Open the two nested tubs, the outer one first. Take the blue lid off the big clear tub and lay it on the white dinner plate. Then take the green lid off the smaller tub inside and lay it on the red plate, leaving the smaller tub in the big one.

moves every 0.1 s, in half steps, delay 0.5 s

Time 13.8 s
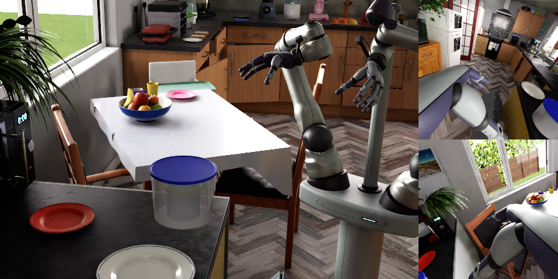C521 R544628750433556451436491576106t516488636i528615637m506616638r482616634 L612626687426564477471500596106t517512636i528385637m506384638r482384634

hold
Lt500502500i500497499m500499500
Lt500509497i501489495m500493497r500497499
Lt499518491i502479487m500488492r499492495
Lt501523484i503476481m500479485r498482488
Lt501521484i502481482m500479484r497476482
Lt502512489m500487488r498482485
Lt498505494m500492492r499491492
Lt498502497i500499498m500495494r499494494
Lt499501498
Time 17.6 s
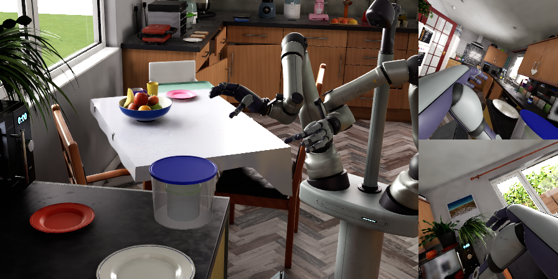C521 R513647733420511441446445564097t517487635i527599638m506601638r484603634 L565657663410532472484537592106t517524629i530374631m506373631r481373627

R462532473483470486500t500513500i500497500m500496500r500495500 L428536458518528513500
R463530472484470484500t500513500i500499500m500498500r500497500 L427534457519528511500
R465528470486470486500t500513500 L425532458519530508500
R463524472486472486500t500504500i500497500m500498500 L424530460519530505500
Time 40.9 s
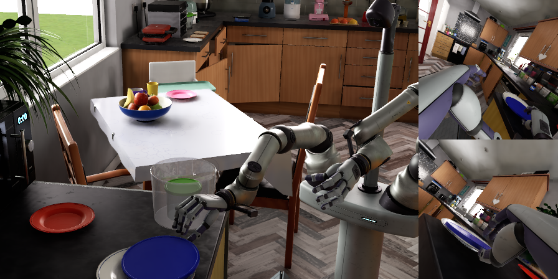C521 R491699597445562444456422456031t516528637i525576638m505575638r486577634 L572668608409541495501516599106t517532624i531366625m506365625r480366621

R502500501
hold
hold
hold
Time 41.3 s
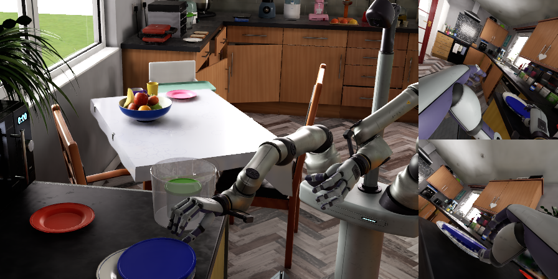C521 R487700593441556441461417460031t516528637i525576638m505575638r486577634 L572668608409541495501516599106t517532624i531366625m506365625r480366621

R509492508503498500500
R521482515504496498500
R533462523504496495500
R538452527503498490500t500499500m500501500
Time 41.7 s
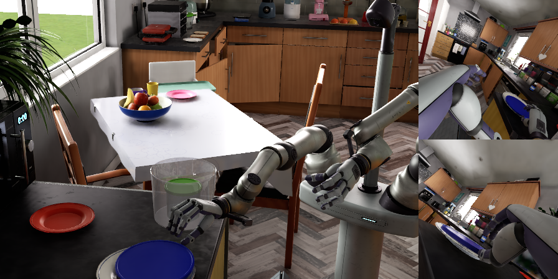C521 R487700593440553440462415462031t516528637i525576638m505575638r486577634 L572668608409541495501516599106t517532624i531366625m506365625r480366621

R537436531497506485500
R535434532494514479500t500498500i500501500m500502500r500501500
R533438538495518475500i500502500r500502500
R529446543495518472500
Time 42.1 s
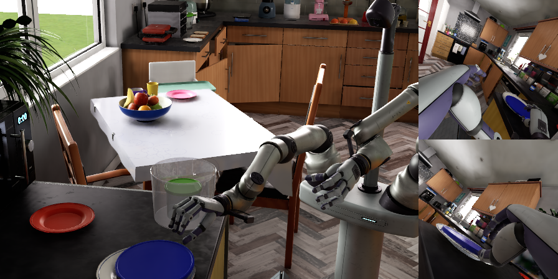C521 R489698595442554440463416461031t516528637i525576638m505575638r486577634 L572668608409541495501516599106t517532624i531366625m506365625r480366621

R524452546496518471500t501493500i501506500m500506500r499506500
R517458548497516469500t501498500i500501500m500501500r500501500
R509462549497516469500t500494500i501506500m500506500r500505500
R501464548497514469500t500499500i500501500m500501500r500501500
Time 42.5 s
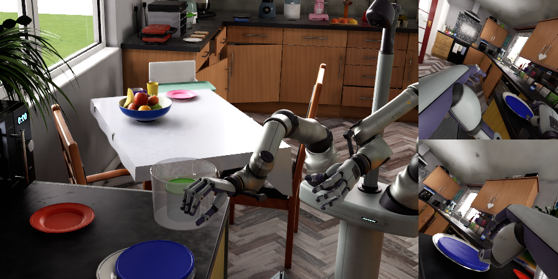C521 R497686601445559441452420464032t516527637i525576638m506577638r486577634 L572668608409541495501516599106t517532624i531366625m505365625r480366621

R490464549499514467500t500493500i501507500m500507500r499507500
R478462552497514469500t500499500i500501500m500500499r500501500
R465460554497516469500t500494500i501505500m500505500r499506500
R452462557497518469500t500499500i500501500m500501500r500501500
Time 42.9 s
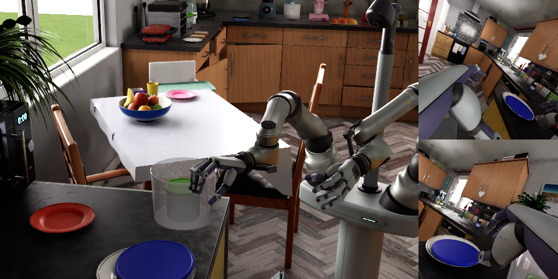C521 R503675611451568446432431475041t517523637i525580638m505581638r486581634 L572668608409541495501516599106t517532624i531366625m506365625r480366621

R443472559502518470500t500493500i501506500m500507500r499506500
R440482562508518472500t500489500i501510500m500511500r499510500
R450500560513514475500t500484500i501515500m500515500r499515500
R469512552516510474500t500482500i502517500m500517500r498517500
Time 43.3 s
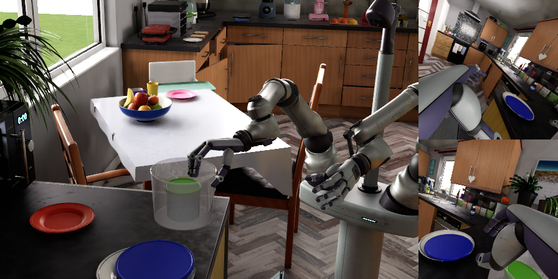C521 R501668622462577449416448485050t516518637i526585638m505585638r485585634 L572668608409541495501516599106t517532624i531366625m505365625r480366621

R486514538515506479500t500482499i502518499m500518499r499514500
R496514523512504486500t500483497i502517497m500518498r498518498
R498508512t500484494i502516494m500517495r498517495
R499504504r499513495
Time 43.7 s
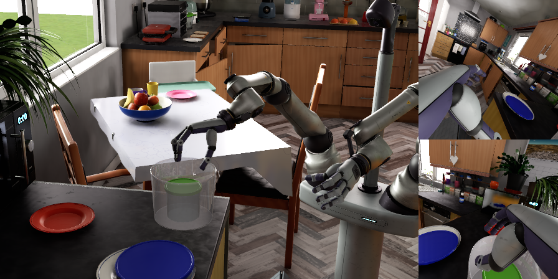C521 R490661636473585455405469497062t516512637i526590638m506591638r485591634 L572668608409541495501516599106t517532624i531366625m506365625r480366621

R502498501500500500500t500493496
hold
hold
R502520501t501500500
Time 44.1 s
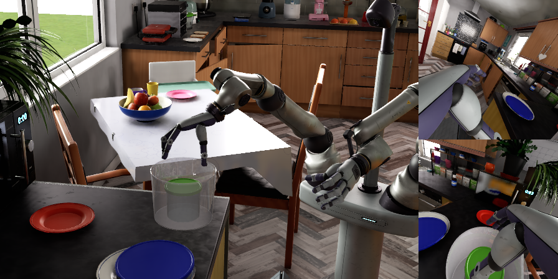C521 R487664645485592465401484500106t516490636i528612638m505613637r483611634 L572668608409541495501516599106t517532624i531366625m505365625r480366621

R503540503t500501500
R503554503
R504562501
R502568501
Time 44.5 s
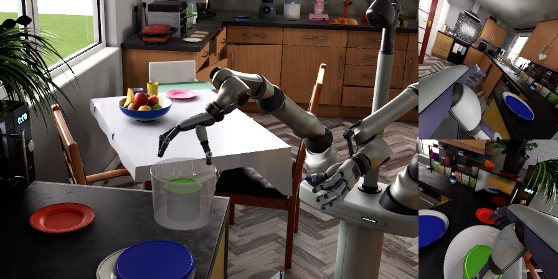C521 R487664645485593466401484500106t516479631i529623633m505624633r482624629 L572668608409541495501516599106t517532624i531366625m506365625r480366621

R500564500
R500552500
R500540500
R500532500
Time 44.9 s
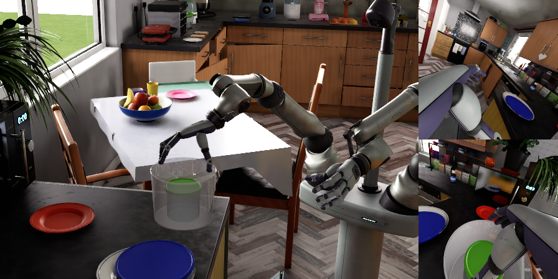C521 R487672646485593466401484500106t516480631i529623633m505624633r482624629 L572668608409541495501516599106t517532624i531366625m505365625r480366621

R500528500
R502516501
hold
R500500500
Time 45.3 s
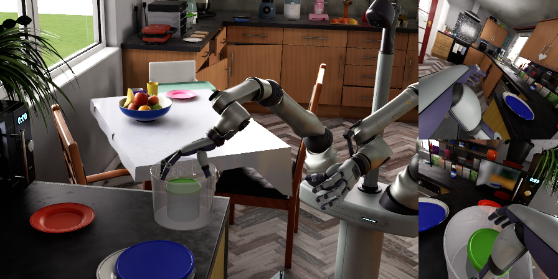C521 R488685646485593466401484500106t516480631i529623633m506624633r482624629 L572668608409541495501516599106t517532624i531366625m505365625r480366621

Rt500501501i500498502r500498502
Rt500506504i499492505r501492505
Rt500510505i499488505r501488504
Rt500512504i499487503r500499500
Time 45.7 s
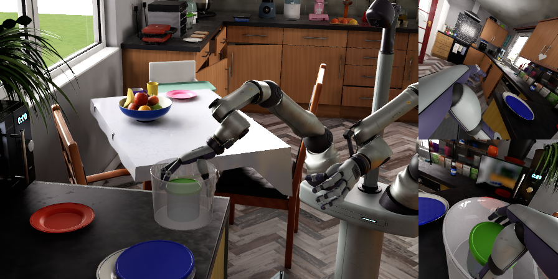C521 R488691646485593466401484500106t516480631i529623633m506625633r482624629 L572668608409541495501516599106t517532624i531366625m506365625r480366621

Rt500508502i500499500r500501500
Rt500504501i500499501m500498501r500501500
R500502500t500505502i500495502m500497501r500501500
Rt500507502i499490503m500496501r500498501
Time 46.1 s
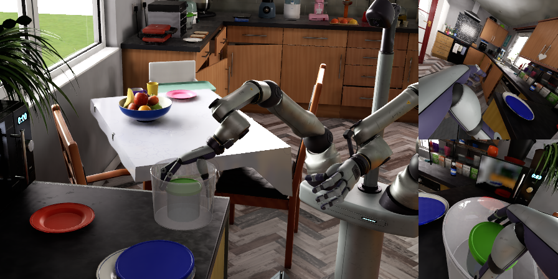C521 R487691646485593466401484500106t516483633i529619636m506624633r482620632 L572668608409541495501516599106t517532624i531366625m506365625r480366621

Rt500508502i499491503
Rt500509502
Rr500497501
Rm500498500
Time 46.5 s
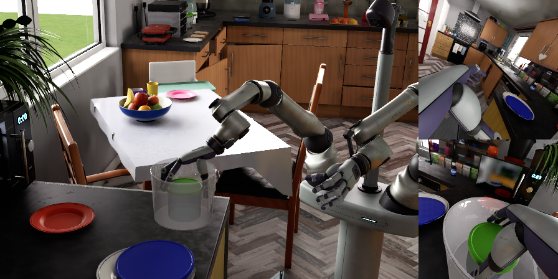C521 R488691646485593466401484500106t516489636i529617636m505623634r482619632 L572668608409541495501516599106t517532624i531366625m506365625r480366621

Rr500497501
hold
hold
R503490503 L487498510502500501500t500498501i500504502m500503502r500502502
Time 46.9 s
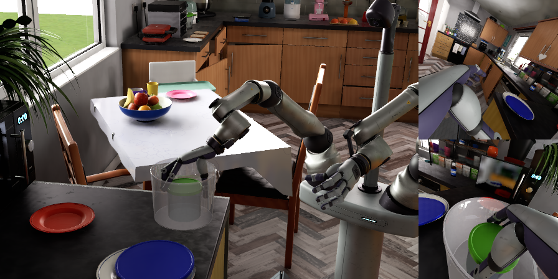C521 R487691646485593466401484500106t516490636i528615637m505621634r482618633 L572668608409541495501516599106t517532624i531366625m506365625r480366621

R506474502 L470496520503502503500t500492505i499509507m500508507r501508506
R507456504 L450494534503504505500t500491507i499505504m500503503r501506505
R510448503 L437490541505504507500t500496503i500502501m500500499r501505504
R509442505 L429488547506504508500t500504497i500502501m500503501r500501501
R509436505 L429490547506504508500t500500499i499505503m500505504r500504503
R510436506 L430490549506504508500t500496502i500504503m500504504
R512436505 L432488547506504508500t500496502i500503502m500504503
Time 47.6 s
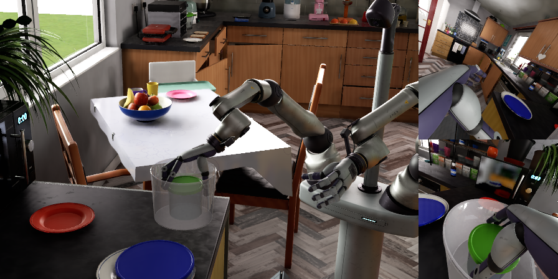C521 R488688646485593466401484500106t516490636i528614638m505620634r482618633 L569667610408540496502515599106t517530625i530370627m505368627r481368623

R512436505 L429488547506504508500t500496502
R512438505 L429490547505504507500t500496502i500502501
R507450504 L428490549505504507500t500490503i500507503m500504501
R506464502 L429490547506506508500t500499500i500499500m500501500
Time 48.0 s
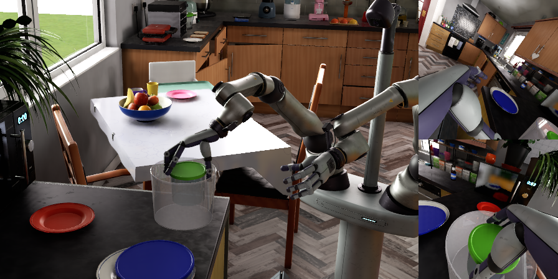C521 R490676647485593466401484500106t516490636i528614638m505620634r482618633 L554665620406535500504510599106t517527627i530374631m506372630r481373627

R504482501 L429490547506506508500t500496501i500503501m500502501
L430488549506504508500t500505499i500496499m500498500
L430488549506504508500i500498499
L434490544506504508500
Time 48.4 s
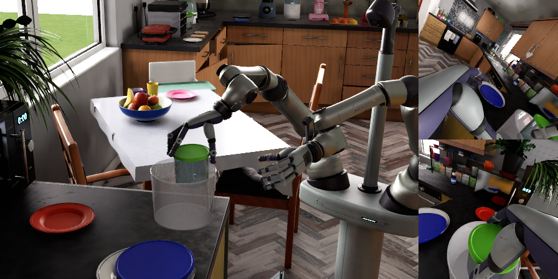C521 R493662648485593466401484500106t516490636i528614638m505620634r482618633 L539663631405530504506506600106t517521631i529378633m506376633r482376629

L446492536505504507500
R500498500 L464494524
L483496511502502501500
Rt499507502i500494502m500498501
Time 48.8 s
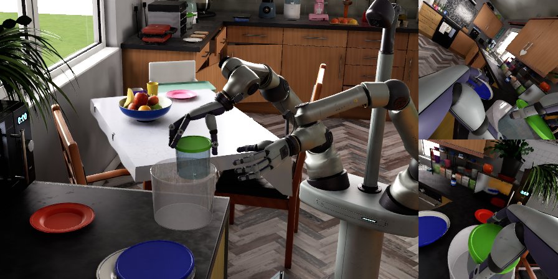C521 R493657649485593466401484500106t516490636i528614638m505620634r482618633 L523660642403524509510502600106t517517632i529380634m505378634r482376629

hold
L500500500
Rt500508502i501495501m500499500
L490502502
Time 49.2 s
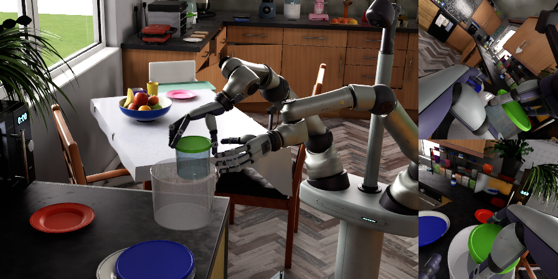C521 R493657649485593466401484500106t516490636i528614638m506620634r482618633 L512658650403519512512499599106t517520631i529377633m505376633r482376629

L478504505
L464508506
L455512507
L454514505
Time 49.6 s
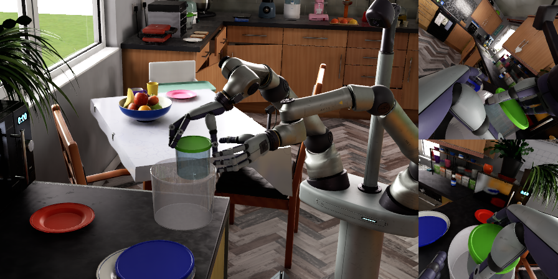C521 R493657649485593466401484500106t515488636i528614638m505620635r482618633 L511658650403519513513498599106t517520631i529377633m506376633r482376629

L459514505
L465514504
L471514504
L480510502
